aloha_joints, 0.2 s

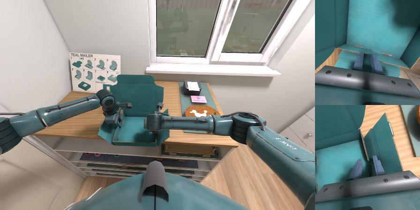R joints 63 14 -92 93 28 -82 89, 503 -4 905, 57 -5 -82, -6 -100 2, 31. L joints 65 41 -82 89 65 -74 -44, 522 211 907, 16 -2 -99, -99 4 -16, 22. Torso joints 489. Base. Camera 111 -3 1422, 73 -1 -68, -1 -100 0
[1.141, 0.723, -1.431, 1.546, 1.140, -1.295, -0.763, 0.20, 1.091, 0.243, -1.611, 1.616, 0.483, -1.424, 1.552, 0.29, 0.489, 0.000, 0.000, 0.000]

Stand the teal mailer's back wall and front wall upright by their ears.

[1.132, 0.717, -1.437, 1.532, 1.142, -1.290, -0.768, 0.23, 1.056, 0.231, -1.630, 1.570, 0.440, -1.387, 1.561, 0.00, 0.489, 0.000, 0.000, 0.000]
